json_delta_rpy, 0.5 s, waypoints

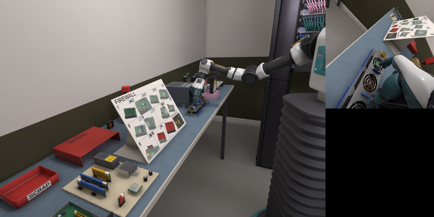R 554 -435 75, 15 -4 -99, 31 95 0, 96, tips 15 -8 124, 24 102 125, 6 102 126, -10 40 66, -21 39 60. Base. Camera 563 857 479, 18 -92 -34, -98 -16 -6

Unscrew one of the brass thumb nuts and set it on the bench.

{"arm": {"position": {"x": 2.3, "y": -2.9, "z": -1.8}, "rotation": {"roll": -0.4, "pitch": -0.5, "yaw": 0.1}, "grip": 0.99, "thumb": {"thumb_x": 0.0, "thumb_y": -0.1, "thumb_z": 0.2}, "index": {"index_x": -0.1, "index_y": 0.0, "index_z": 0.2}, "middle": {"middle_x": 0.0, "middle_y": 0.5, "middle_z": -0.1}, "little": {"little_x": 0.5, "little_y": -0.1, "little_z": -0.6}}, "base": {"forward": -0.1, "left": 0.1, "turn_left": 0.0}}
